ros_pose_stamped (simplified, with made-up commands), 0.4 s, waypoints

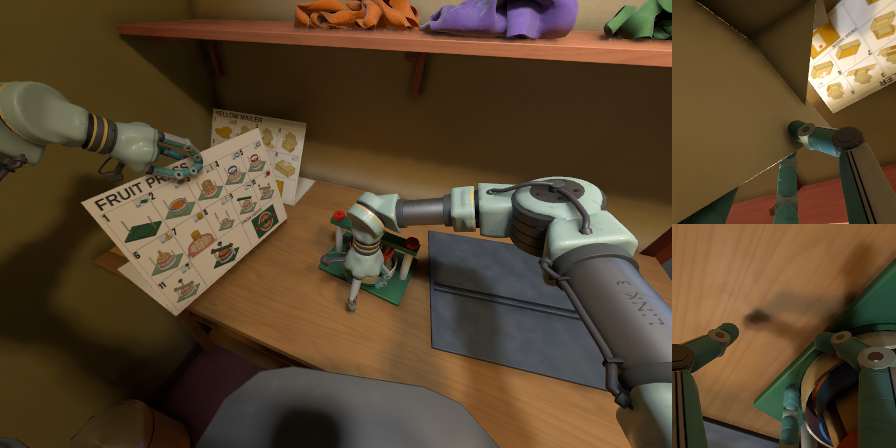R 478 2 32, -8 1 -100, 96 -25 -8, 84, tips 0 -58 147, 35 23 146, -39 33 146. L 558 391 319, 65 -41 -64, 54 84 1, 0, tips 0 13 145, 3 -3 146, -7 1 145. Base. Head 8 42. Camera 104 13 592, 74 10 -67, 14 -99 0
right_pose: {position: {x: 0.4783, y: 0.0016, z: 0.0318}, orientation: {x: -0.792, y: -0.610, z: 0.026, w: 0.028}}
right_gripper: {position: 0.0840}
right_thumb: {thumb_x: 0.0000, thumb_y: -0.0578, thumb_z: 0.1467}
right_index: {index_x: 0.0349, index_y: 0.0228, index_z: 0.1464}
right_middle: {middle_x: -0.0386, middle_y: 0.0326, middle_z: 0.1463}
left_pose: {position: {x: 0.5576, y: 0.3909, z: 0.3194}, orientation: {x: 0.254, y: 0.870, z: -0.116, w: 0.407}}
left_gripper: {position: 0.0000}
left_thumb: {thumb_x: 0.0000, thumb_y: 0.0132, thumb_z: 0.1449}
left_index: {index_x: 0.0025, index_y: -0.0025, index_z: 0.1460}
left_middle: {middle_x: -0.0066, middle_y: 0.0012, middle_z: 0.1447}
base: {forward: 0.0000, left: 0.0000, turn_left: 0.000}
head: {pan: 0.139, tilt: 0.732}

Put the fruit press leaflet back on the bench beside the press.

right_pose: {position: {x: 0.4842, y: 0.0037, z: 0.0281}, orientation: {x: -0.789, y: -0.614, z: 0.019, w: 0.030}}
right_gripper: {position: 0.1041}
right_thumb: {thumb_x: 0.0000, thumb_y: -0.0574, thumb_z: 0.1468}
right_index: {index_x: 0.0613, index_y: 0.0461, index_z: 0.1433}
right_middle: {middle_x: -0.0302, middle_y: 0.0361, middle_z: 0.1455}
left_pose: {position: {x: 0.5585, y: 0.3914, z: 0.3193}, orientation: {x: 0.256, y: 0.869, z: -0.117, w: 0.407}}
left_gripper: {position: 0.0122}
left_thumb: {thumb_x: 0.0000, thumb_y: -0.0009, thumb_z: 0.1371}
left_index: {index_x: -0.0200, index_y: 0.0111, index_z: 0.1268}
left_middle: {middle_x: 0.0151, middle_y: 0.0091, middle_z: 0.1292}
base: {forward: -0.0001, left: -0.0001, turn_left: -0.001}
head: {pan: 0.137, tilt: 0.732}
